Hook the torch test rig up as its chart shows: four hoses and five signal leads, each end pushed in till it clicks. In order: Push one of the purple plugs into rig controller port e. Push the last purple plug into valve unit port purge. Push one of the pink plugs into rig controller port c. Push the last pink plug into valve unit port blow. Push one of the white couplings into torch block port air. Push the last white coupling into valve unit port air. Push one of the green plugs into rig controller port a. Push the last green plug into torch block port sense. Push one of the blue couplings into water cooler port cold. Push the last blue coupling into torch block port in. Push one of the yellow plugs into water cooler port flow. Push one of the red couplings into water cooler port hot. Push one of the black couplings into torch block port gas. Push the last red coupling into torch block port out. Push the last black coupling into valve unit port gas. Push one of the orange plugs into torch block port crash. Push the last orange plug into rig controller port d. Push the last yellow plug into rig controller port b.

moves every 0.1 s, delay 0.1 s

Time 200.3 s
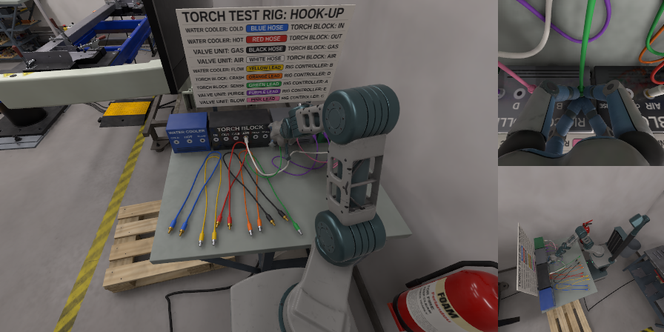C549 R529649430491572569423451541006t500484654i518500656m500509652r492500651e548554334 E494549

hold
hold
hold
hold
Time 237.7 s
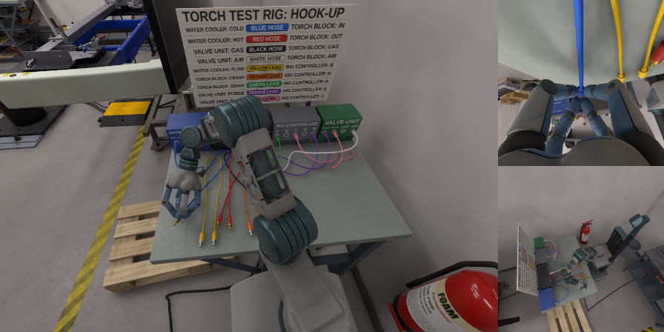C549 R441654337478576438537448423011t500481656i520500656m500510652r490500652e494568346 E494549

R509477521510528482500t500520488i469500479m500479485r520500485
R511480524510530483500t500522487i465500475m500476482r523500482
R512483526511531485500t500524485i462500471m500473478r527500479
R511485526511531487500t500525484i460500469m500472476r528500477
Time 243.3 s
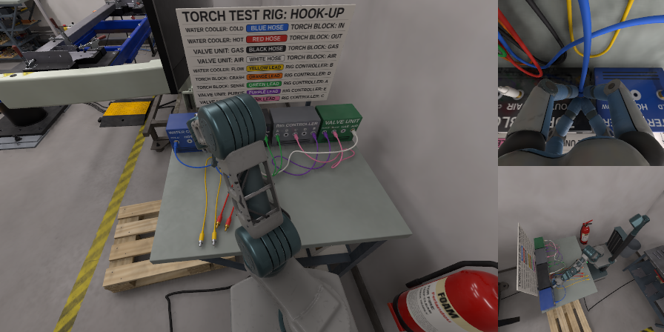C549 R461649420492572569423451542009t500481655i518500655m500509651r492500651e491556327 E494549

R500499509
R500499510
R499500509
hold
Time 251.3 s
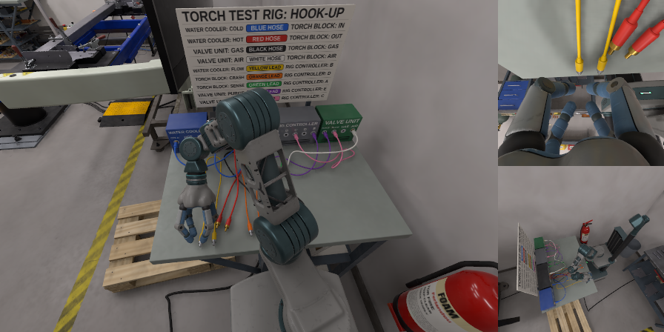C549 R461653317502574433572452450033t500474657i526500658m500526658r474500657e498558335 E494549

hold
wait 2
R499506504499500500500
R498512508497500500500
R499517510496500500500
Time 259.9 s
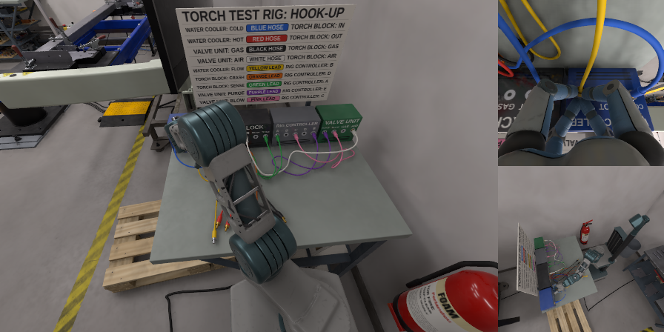C549 R446649418491572569423451541008t500481655i515500653m500507650r490500651e483559325 E494549

R500500506
R501500506
R501499507
R501499508
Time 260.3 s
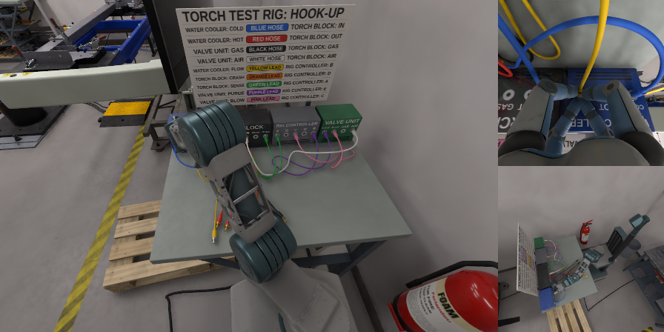C549 R445649418491572568423451541008t500480655i514500653m500507650r490500651e483560326 E494549

R500499509
R500500510
R500499510
R500499510
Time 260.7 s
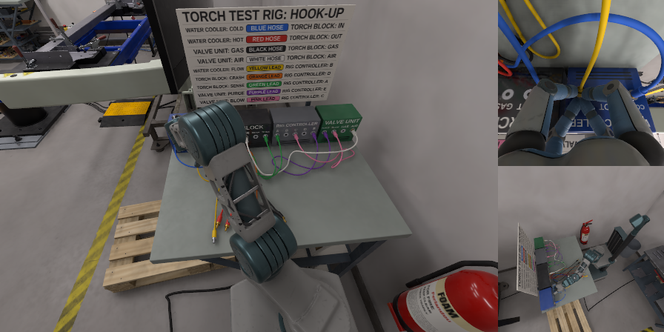C549 R445649419491573568423452541008t500480655i514500653m500507650r490500651e482560327 E494549

hold
hold
hold
hold
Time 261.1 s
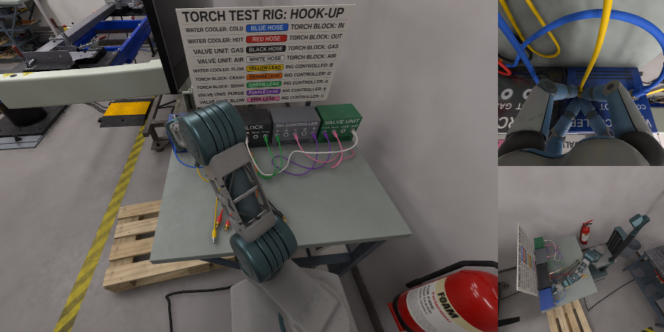C549 R445649420491573568423452541008t500480655i514500653m500507650r490500651e482560327 E494549

hold
hold
hold
hold
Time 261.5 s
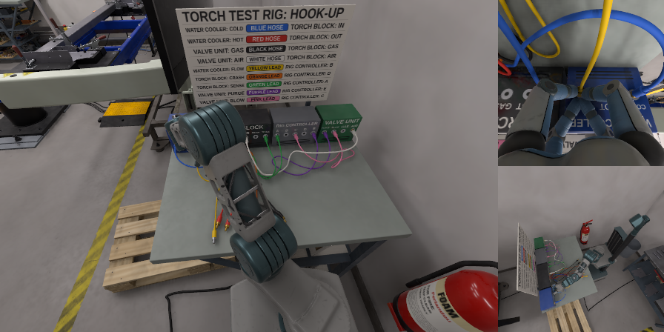C549 R445649420491573568423452541008t500480655i514500653m500507650r490500651e482560327 E494549

hold
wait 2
R501499504t500519489i476500484m500481486r520500485
R501499500t500506497i492500496m500494496r506500496
R501499498t500499500i501500500m500501500r499500500
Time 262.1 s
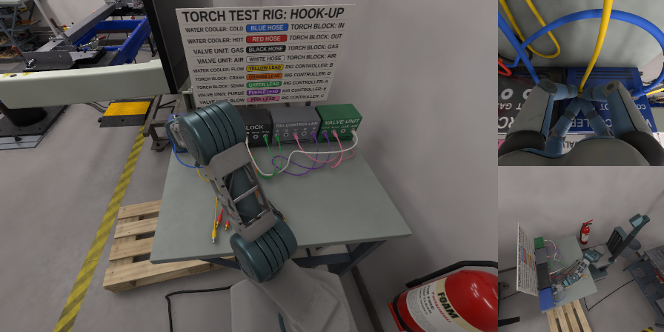C549 R445649419491573568423452541008t500480655i514500653m500507650r490500651e483560326 E494549

R502497496t500498500i502500500m500502500r498500500
R503491492
R503482487499499499500i500500499
R506474477497495496500i502500500m500505501r497500501
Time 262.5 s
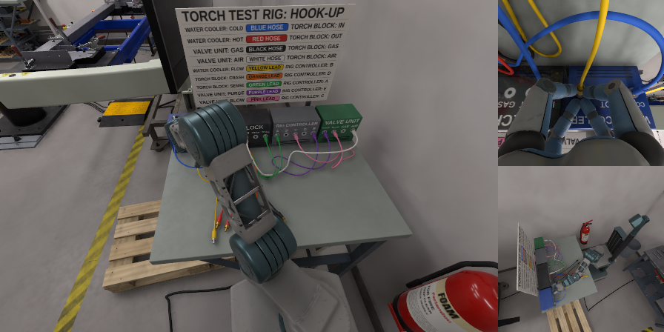C549 R446647417491572569423451541014t500478656i517500654m500510651r487500652e484558324 E494549

R509471467494489493500t500498501i505500502m500510504r492500503
R512475464490482488500t500497501i507500503m500512505r490500504
R513482467487475484500t500497502i507500504m500510505r491500504
R513488470486471483500t500498501m500507503r494500503
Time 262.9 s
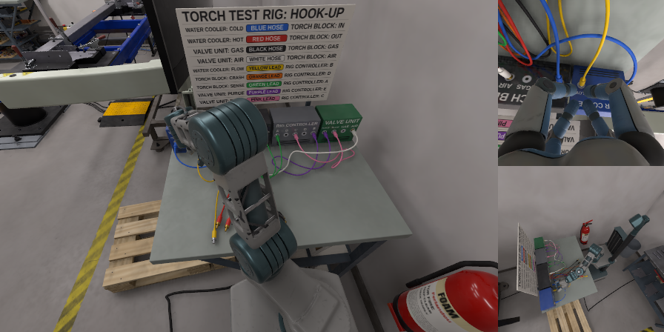C549 R450636405488578562413462532023t500476656i521500655m500518654r481500654e493551314 E494549

R513491469486469484500r496500502
R512493468486468486500m500503501
R513495468485467488500i501500500e516497498
R513497469485466490500
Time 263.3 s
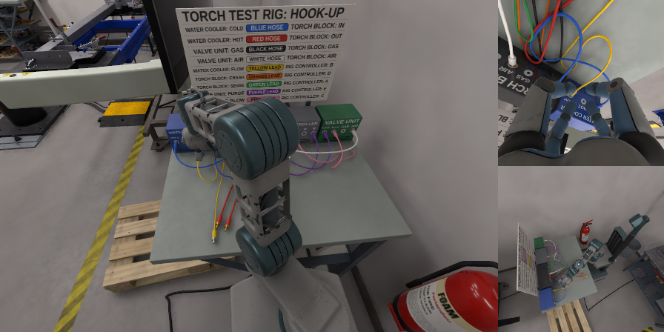C549 R455632392486590540401487495032t500474657i525500657m500525657r475500657e503548310 E494549

R513498469486466493500
R513500469487465495500
R514501468487465497500
R514503468486465499500
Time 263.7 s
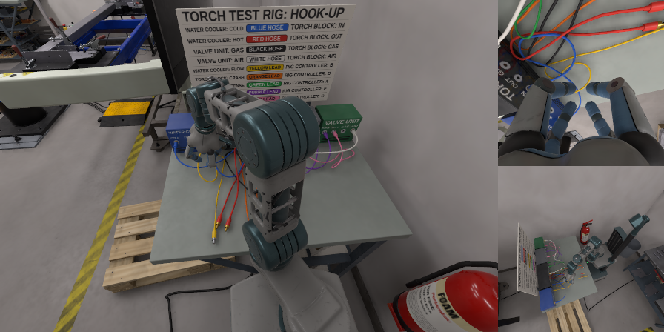C549 R461631378484598515414493450033t500474657i526500657m500526657r474500657e509548310 E494549

R514504469486464501500
R514505469487464503500
R513506469487465505500
R513508469487466508500
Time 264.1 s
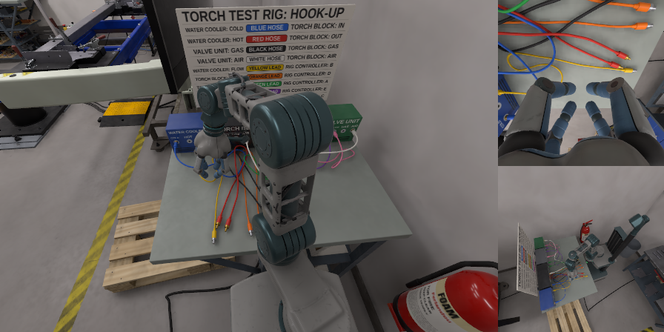C549 R467633363483598489449481416033t500474657i526500657m500526657r474500657e515548314 E494549

R514510469487466510500
R514511469487466512500
R513513470487467514500
R513515471487468516500
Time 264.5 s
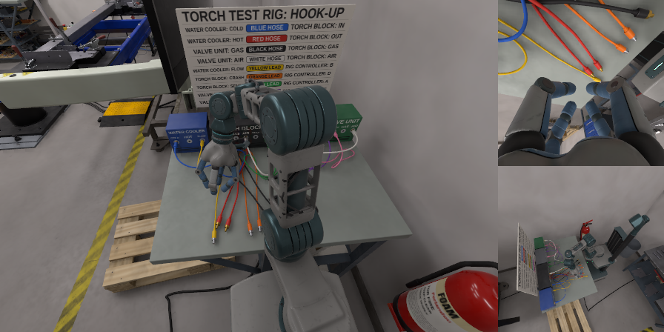C549 R473636350483592463498463407033t500474657i526500657m500526657r474500657e518549323 E494549

R513518472487470517500
R512523472488474517500
R511528474490480515500
R508527482495488509500
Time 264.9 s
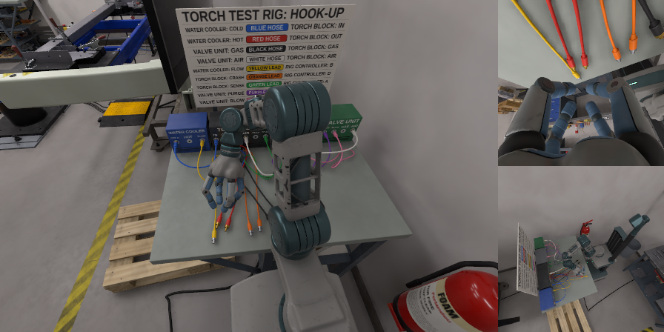C549 R478644337484579440546452425033t500474657i526500657m500526657r474500657e520553334 E494549

R505522491498495503500
R502512496
R500504499
R500500500
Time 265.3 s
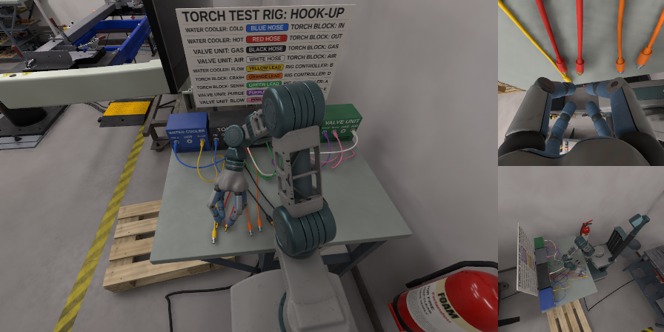C549 R481653332485574434558452434033t500474657i526500657m500526657r474500657e519556339 E494549

hold
hold
hold
hold
R501507505498499501500
